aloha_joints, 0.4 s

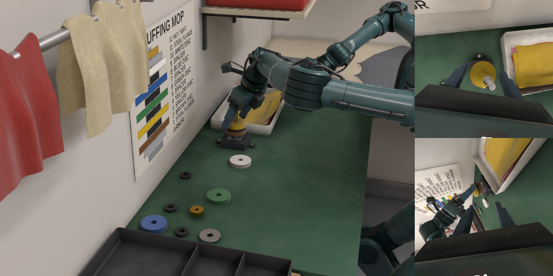R joints 104 69 -115 133 -135 21 -45, 448 -122 113, 59 66 -46, -31 -35 -89, 50. L joints 101 16 -103 83 82 -65 -129, 575 3 80, 40 -15 -90, -35 -94 0, 73. Torso joints 276. Base. Camera 229 1330 700, 28 -85 -44, -95 -30 -1
[1.768, 0.280, -1.794, 1.453, 1.439, -1.129, -2.257, 0.66, 1.822, 1.207, -2.014, 2.323, -2.352, 0.365, -0.778, 0.46, 0.276, 0.000, 0.000, 0.000]

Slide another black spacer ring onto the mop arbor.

[1.829, 0.354, -1.767, 1.611, 1.448, -1.185, -2.183, 0.66, 1.822, 1.207, -2.015, 2.322, -2.352, 0.364, -0.778, 0.46, 0.276, 0.000, 0.000, 0.000]
